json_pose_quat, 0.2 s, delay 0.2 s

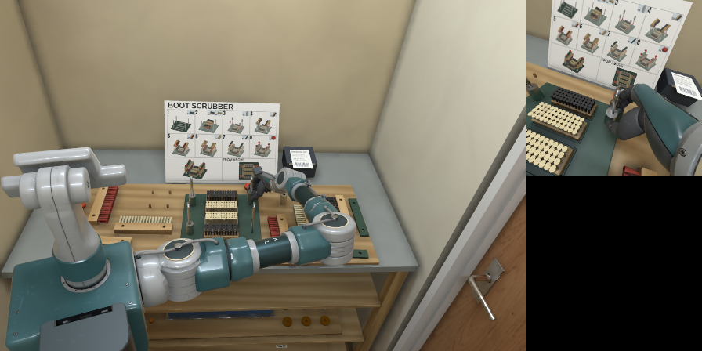R 482 -490 72, 17 42 -89, 96 -29 5, 14, tips 14 34 123, 24 64 126, 5 62 125, -10 43 56, -22 41 51. Base. Camera -437 -106 996, 70 -32 -64, -36 -93 7
{"arm": {"position": [0.482, -0.490, 0.072], "rotation": [0.119, -0.778, -0.584, -0.201], "gripper": 0.014, "thumb": [0.014, 0.034, 0.123], "index": [0.024, 0.064, 0.126], "middle": [0.005, 0.062, 0.125], "ring": [-0.010, 0.043, 0.056], "little": [-0.022, 0.041, 0.051]}, "base": [0.000, 0.000, 0.000]}

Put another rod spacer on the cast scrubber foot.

{"arm": {"position": [0.481, -0.490, 0.055], "rotation": [0.120, -0.775, -0.584, -0.209], "gripper": 0.000, "thumb": [0.018, 0.047, 0.119], "index": [0.021, 0.052, 0.122], "middle": [0.006, 0.056, 0.123], "little": [-0.021, 0.041, 0.051]}}
